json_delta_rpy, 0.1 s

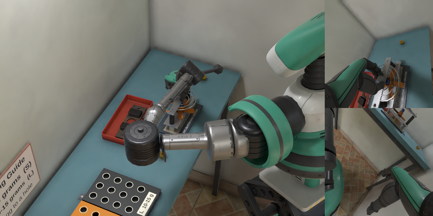R 262 -200 693, 0 0 -100, 70 71 0, 96, tips 15 -12 123, 21 106 124, 4 106 125, -12 107 122, -28 104 102. L 471 145 918, 3 3 -100, -96 26 -2, 13, tips 16 -33 124, 24 -62 125, 7 -61 125, -10 -43 56, -22 -42 51. Base. Camera -554 938 2123, 59 -41 -70, -57 -82 0

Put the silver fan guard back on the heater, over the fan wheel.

{"left": {"position": {"x": -0.9, "y": 0.9, "z": -0.2}, "grip": 0.00}}
